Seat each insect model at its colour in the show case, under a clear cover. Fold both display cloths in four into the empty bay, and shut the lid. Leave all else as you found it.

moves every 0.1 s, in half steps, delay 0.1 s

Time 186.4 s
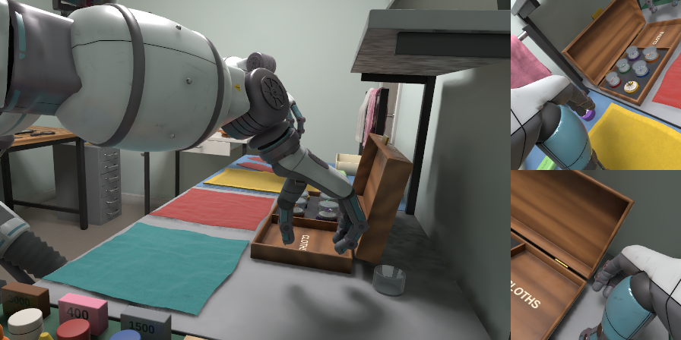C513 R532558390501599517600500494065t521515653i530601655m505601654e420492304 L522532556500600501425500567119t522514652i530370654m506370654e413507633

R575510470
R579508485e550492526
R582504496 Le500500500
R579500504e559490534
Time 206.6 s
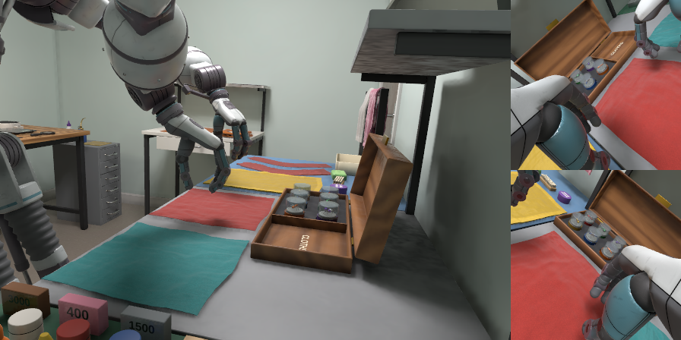C513 R471556461501600500600499508037t522529654i530587655m506587655e459447358 L481548524500600501422500563042t521473653i530411655m506412654e397463630

R433522506500486500500 L437546472500496500500t500499500i500501500m500501500
R437520509500486500500e482552488 L439546476t499500500
R440518508502488501500e478558483 L443542477t500501500
R455514503502492501500 L456534483500498500500
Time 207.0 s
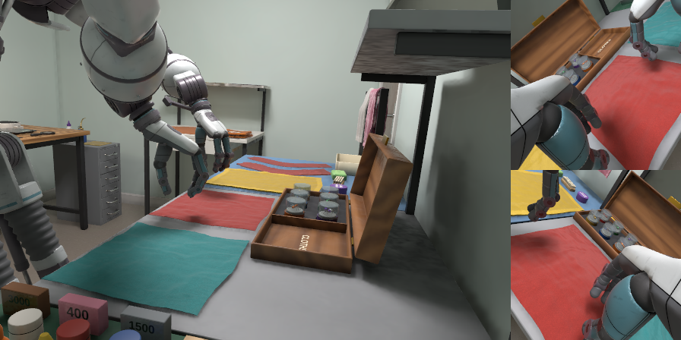C513 R457560462500600500599500517038t522529654i530587655m506587655e456457356 L468558519500600501421500561037t521471653i530414655m506413654e394468630

R467510502500494500500 L468524486
R486504500 L484512495
R494502501
hold
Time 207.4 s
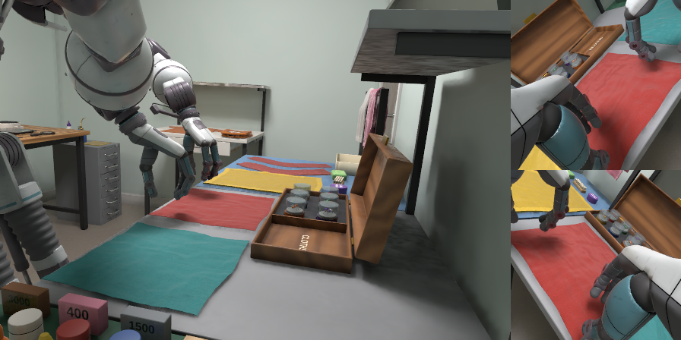C513 R450562463500600500598500521038t522529654i530587655m506587655e454463355 L461563516500600501420500561038t521471653i530413655m506413654e393472629

hold
hold
hold
hold
hold
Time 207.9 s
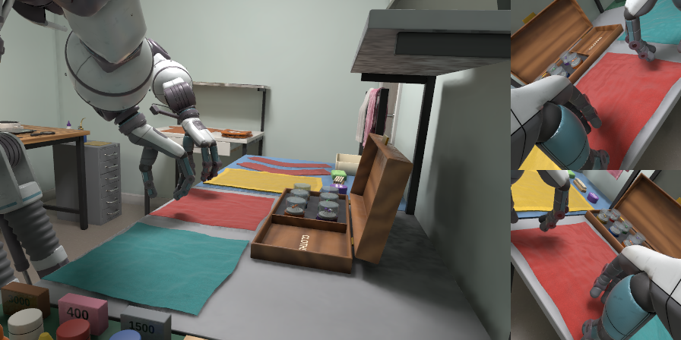C513 R450562463500600500598500521038t522529654i530587655m506587655e454463355 L461563516500600501420500561038t521471653i530413655m506413654e393472629

hold
R500504500 L500504500
R500510500 L500508500
R500518500 L502516501
R503522499 L503522499
R503524499 L503526499
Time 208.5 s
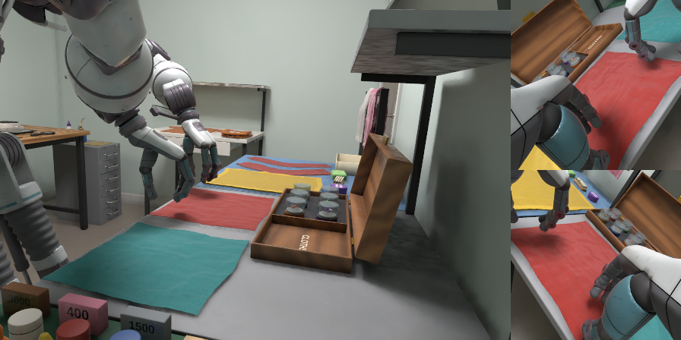C513 R450564463500600500598500521038t522529654i530587655m506587655e454464355 L461565516500600501420500561038t521471653i530413655m506413654e393472629

R502526501e486528493 L503526499
R500526500e481534490 L503526502
R500524500e480536487 L502524501
R500518500 L500520500497500501500
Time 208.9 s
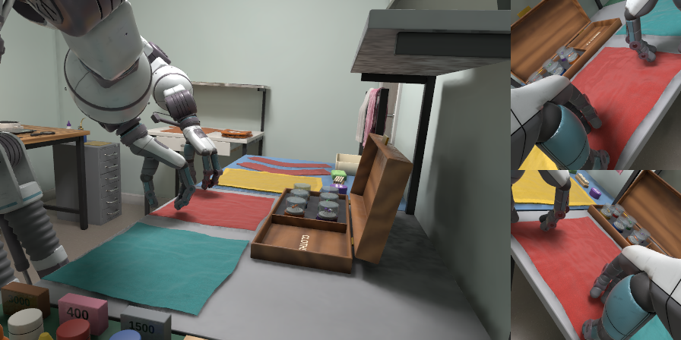C513 R450569463500600499598500521038t522529654i530587655m506587655e452470354 L462570516500600501420500561038t521471653i530413655m506413654e393475628

R502512501 L502512501
R502506501 L502506501
R500504500
hold
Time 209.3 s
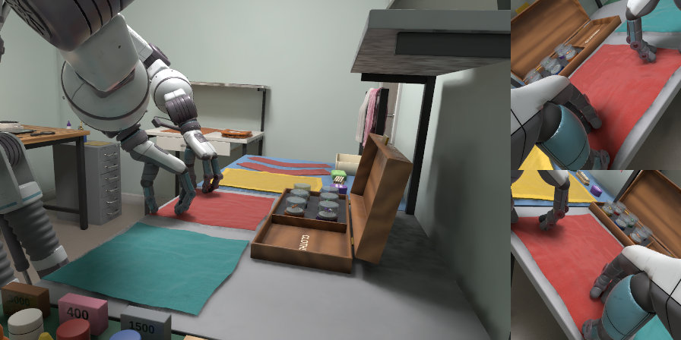C513 R451572463500600500598500521038t522529654i530587655m506587655e450473353 L462573516500600499420500561038t521471653i530413655m506413654e393476627

hold
hold
hold
R500504500 L500506500
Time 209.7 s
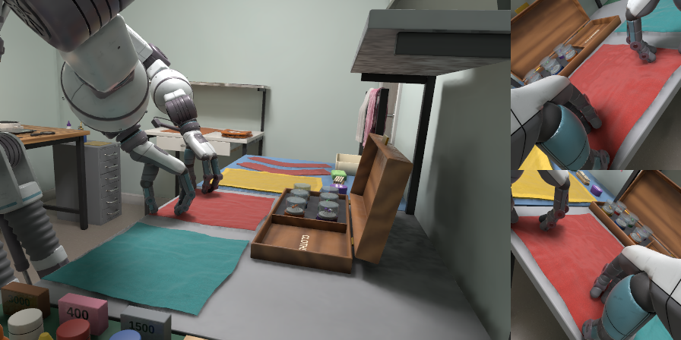C513 R451572462500600500598500521038t522529654i530587655m506587655e450473353 L462573516500600499421500561038t521471653i530413655m506413654e393476627

R500506500 L500512500
L500512500
hold
hold
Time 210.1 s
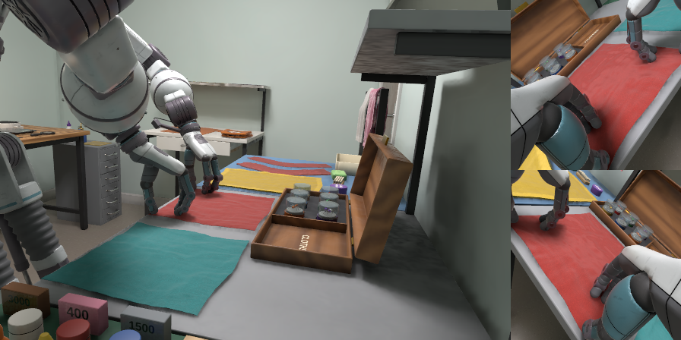C513 R450573462500600500598500521038t522529654i530587655m506587655e450473353 L462574516500600499421500561038t521472653i530414655m506413654e393477627

Li501499500
Lt500499501
hold
Rt500499500 Li500499500
Rt500505500i500496500m500496500 L502508501t500497500i500504500m500503500
R502502501t500506500i500494500m500494500 L502504501t501494500i500505500m500505500
